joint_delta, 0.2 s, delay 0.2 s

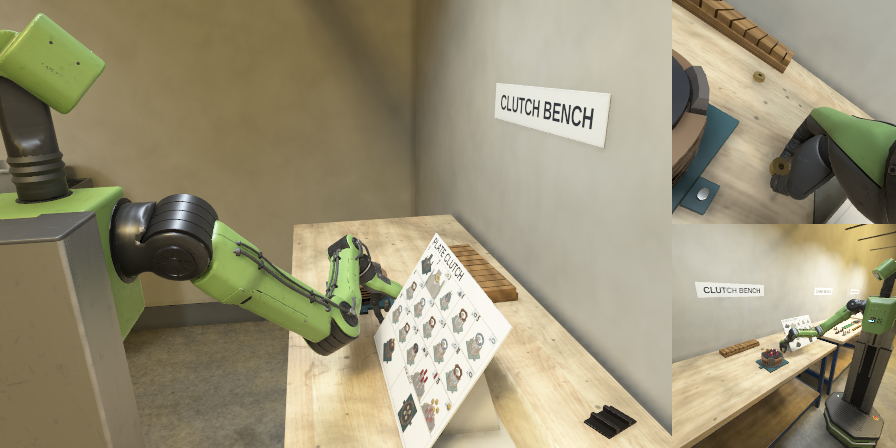R joints 20 39 79 -97 80, 477 -542 16, 0 0 -100, -6 -100 0, 10, tips 15 29 124, 15 65 125, 7 44 66, -10 41 58. Torso joints 730. Base. Camera -617 -366 646, 95 -5 -32, -6 -100 -5

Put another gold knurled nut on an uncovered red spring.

R547506520472427490t501511497i502490498m500501497r500501499 B500500500
